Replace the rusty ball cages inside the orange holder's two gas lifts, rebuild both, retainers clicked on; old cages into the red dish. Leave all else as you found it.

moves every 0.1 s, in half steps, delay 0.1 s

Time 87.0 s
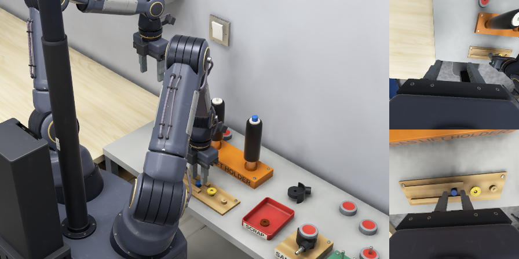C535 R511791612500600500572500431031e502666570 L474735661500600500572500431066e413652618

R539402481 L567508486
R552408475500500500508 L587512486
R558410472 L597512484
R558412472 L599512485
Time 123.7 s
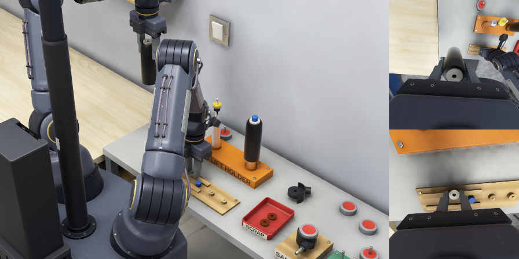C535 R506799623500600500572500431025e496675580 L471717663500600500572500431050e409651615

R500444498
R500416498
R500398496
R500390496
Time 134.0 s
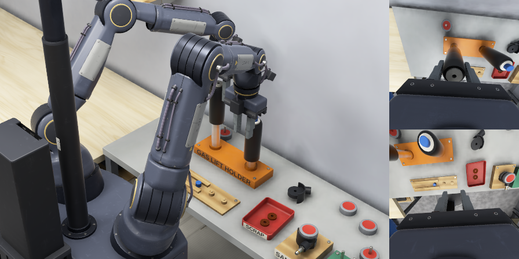C535 R540742599500600500572500431031e507650536 L523750654500600500572500431050e453667626

L498542500
L498530498
L498516498
hold
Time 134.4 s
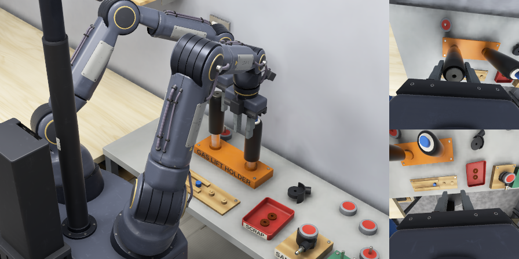C535 R540742599500600500572500431031e507650536 L523757655500600500572500431050e455669627

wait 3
L498500498
L498504498
L498506498
L498506500
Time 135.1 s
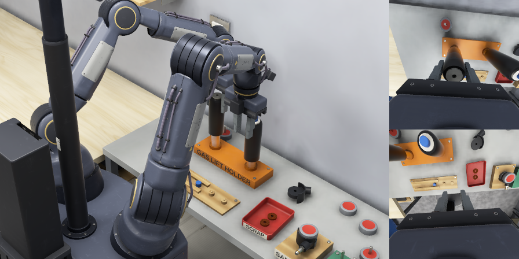C535 R540742599500600500572500431031e507650536 L523758654500600500572500431050e455670628

L498508500
L498508498
L498508498
L498508498
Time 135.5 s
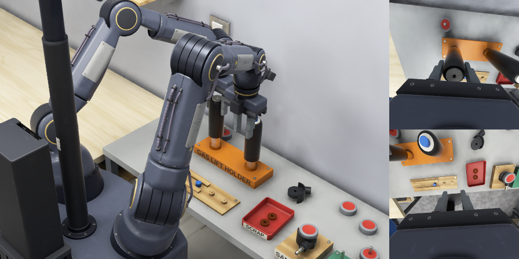C535 R540742599500600500572500431031e507650536 L523761654500600500572500431050e456670628

L498508500
L498506500
L498502498
L498500498
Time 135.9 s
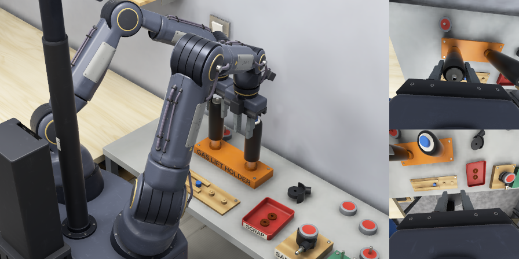C535 R540742599500600500572500431031e507650536 L523763655500600500572500431050e457671628

hold
hold
L498500498500500500516
hold
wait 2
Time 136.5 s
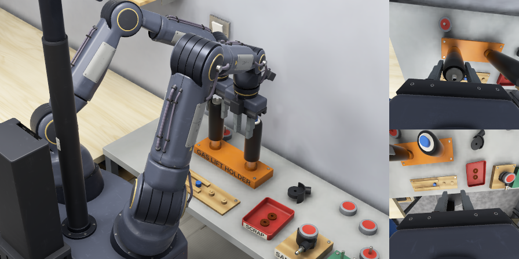C535 R540742599500600500572500431031e507650536 L523763654500600500573500431066e457671628

hold
hold
L498488500
L498472500
L500444498
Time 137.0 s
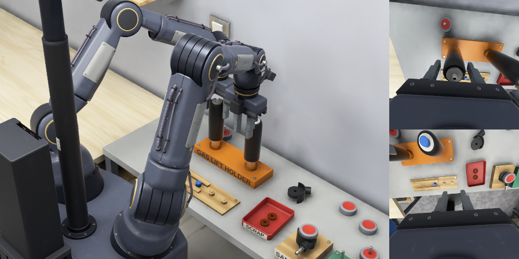C535 R540742599500600500572500431031e507650536 L523761655500600500572500431066e456670628

L500416498
R492504499 L494402500
R484514505 L484406501
R471532512 L462430505
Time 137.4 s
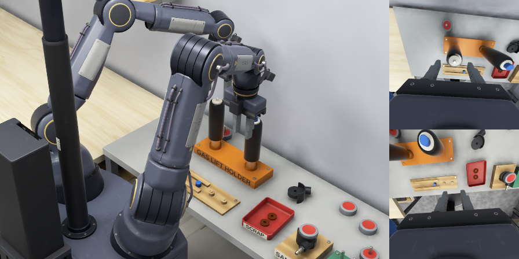C535 R538744600500600500572500431031e507650536 L522741655500600500573500431066e451665625

R457550517 L431462511
R445562520 L405482516
R440566524 L395492517
R438570524 L391494517
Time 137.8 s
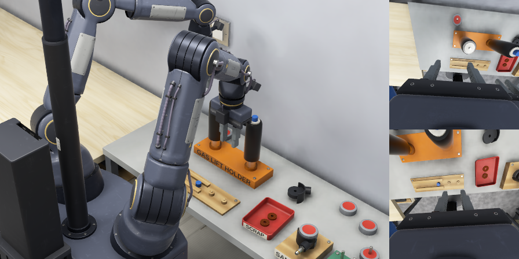C535 R527757604500600500572500431031e504652545 L503736658500600500573500431066e435657624

R440570524 L393494515
R442572522 L393494515
R445574520e476530563 L397494515
R453578519e478534565 L413494512
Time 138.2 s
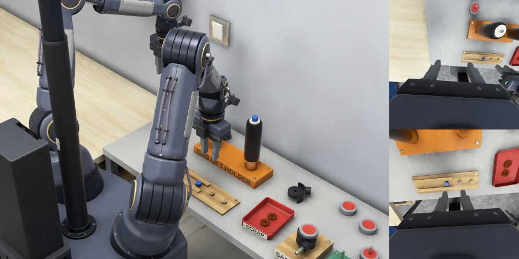C535 R515773610500600500572500431031e500657558 L480735662501600500573500431066e417653620

R465582514 L435494510
R480570507 L462496505
R492550501 L486498499
R498528498
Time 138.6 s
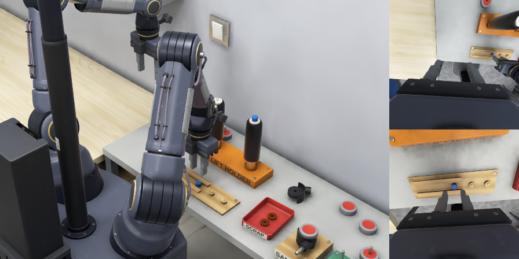C535 R510788612500600500572500431031e498664568 L471734663500600500572500431066e411652618

hold
hold
hold
hold
hold
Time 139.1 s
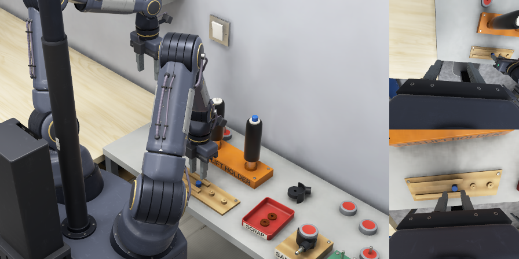C535 R510790612500600500572500431031e498666570 L471734663500600500573500431066e411652618

hold
hold
R502500496
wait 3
R500510498
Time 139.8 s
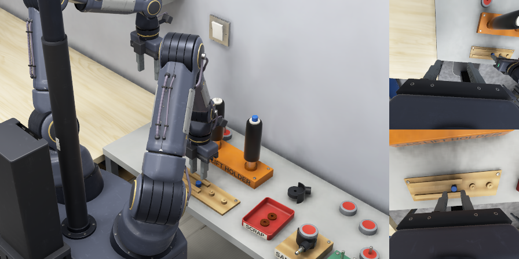C535 R510790612500600500572500431031e498666570 L471734663500600500573500431066e411652618

R500524498
R502538498
R502542498
R500532498
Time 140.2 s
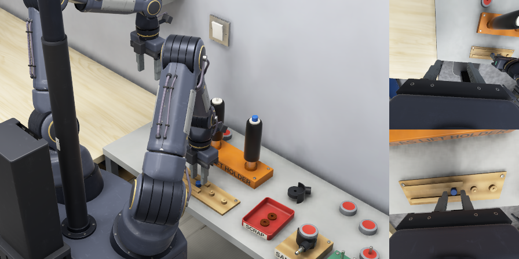C535 R510798612500600500572500431031e500670575 L471734663500600500573500431066e411652618

R500520498 L500498496
hold
hold
hold
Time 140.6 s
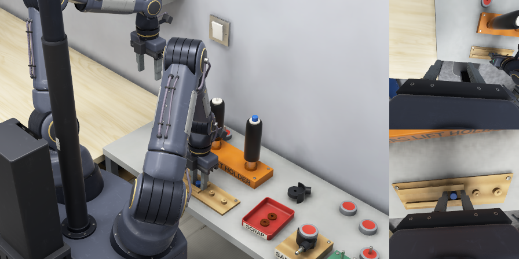C535 R510800612500600500572500431031e500672577 L471734663500600500573500431066e411652618

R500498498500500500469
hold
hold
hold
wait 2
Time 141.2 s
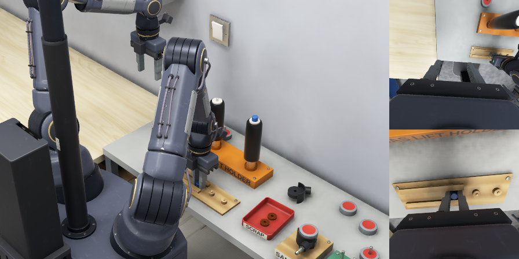C535 R510800612500600500572500431017e500672577 L471734663500600500573500431066e411652618

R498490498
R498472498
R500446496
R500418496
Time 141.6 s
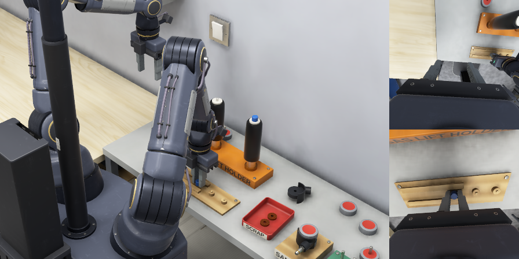C535 R510798612500600500572500431017e500670575 L471734663500600500573500431066e411652618

R500400498
R500394498
R500390498
R502392502
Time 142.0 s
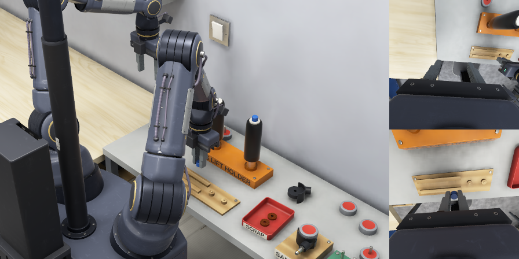C535 R510777612500600500572500431017e497659562 L471734663500600500573500431066e411652618

R505392514
R508400527
R515408545
R520420563
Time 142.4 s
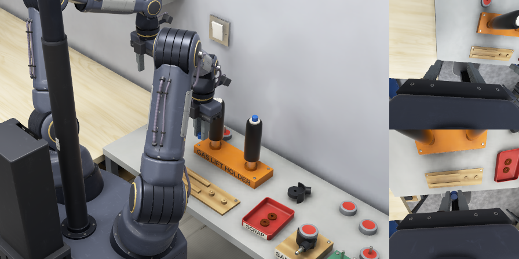C535 R511754615500600500572500431017e497653550 L471734663500600500573500431066e411652618

R525440580
R528460590
R530476598
R529488602
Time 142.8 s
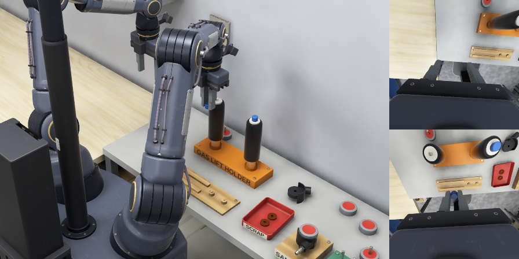C535 R517740632500600500572500431017e498658559 L471734663500600500573500431066e411652618

R528504592
R521522570
R513532543
R507538518
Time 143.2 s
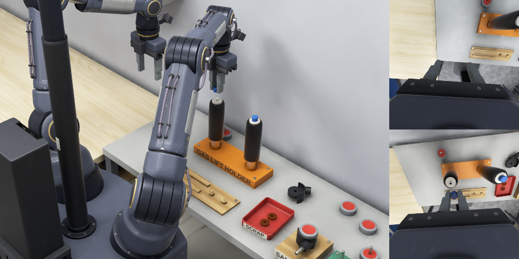C535 R523741653500600499572500431017e502674579 L471734663500600500573500431066e411652618

R502530502
hold
R500502498
hold
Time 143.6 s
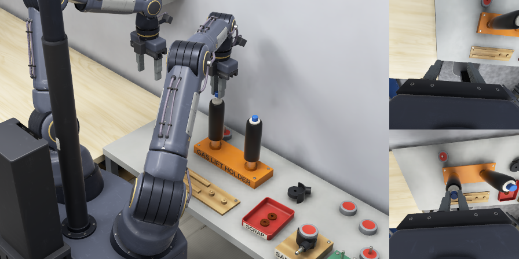C535 R523746654500600500572500431017e502675579 L471734663500600500573500431066e411652618

hold
hold
R500502498
R500506498
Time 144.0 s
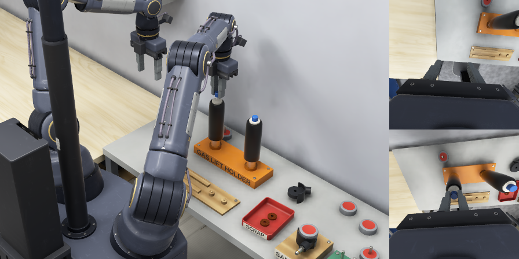C535 R523746655500600500572500431017e502676580 L471734663500600500573500431066e411652618

R500506496
R498506496
R498508496
R500510498
